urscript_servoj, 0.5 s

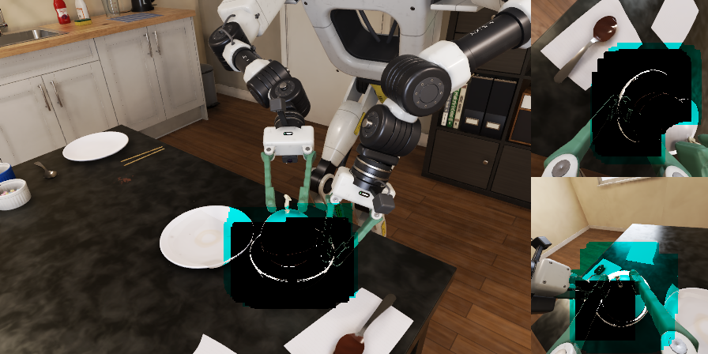R joints 94 -8 -83 62 -8 -39 75, 748 244 160, 73 52 -45, 57 -82 -2, 40. L joints 119 43 -111 83 -44 -6 162, 728 331 65, 39 -16 -91, 47 -81 35, 3. Torso joints 401. Camera 1183 607 567, -62 -58 -53, -66 75 -6
servoj([1.6365, -0.1364, -1.4567, 1.0899, -0.1465, -0.6846, 1.3096]) # right
rq_move(174) # right
servoj([2.0785, 0.7451, -1.9403, 1.4405, -0.7611, -0.1065, 2.8305]) # left
rq_move(249) # left
set_torso([0.401])

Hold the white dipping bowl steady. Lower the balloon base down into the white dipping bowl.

servoj([1.6480, -0.0833, -1.3883, 1.2420, -0.2247, -0.7858, 1.3229]) # right
rq_move(148) # right
servoj([2.0815, 0.7397, -1.9421, 1.4437, -0.7708, -0.1176, 2.8346]) # left
rq_move(218) # left
